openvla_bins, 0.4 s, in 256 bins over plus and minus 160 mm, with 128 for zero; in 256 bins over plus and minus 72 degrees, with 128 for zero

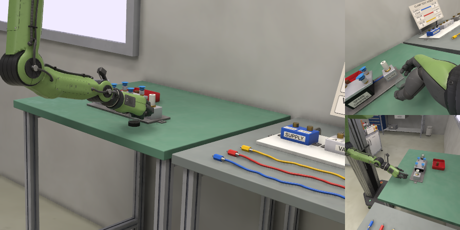R -124 -12 1895, -5 36 93, 100 4 4, 54, tips 15 12 124, 24 81 125, 7 81 125, -10 41 66. Base. Camera 1354, 4 -97 -25

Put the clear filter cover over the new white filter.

127 135 130 129 128 128 143 128 128 128 128 128 128 128 128 128 128 128 128 128 128 128
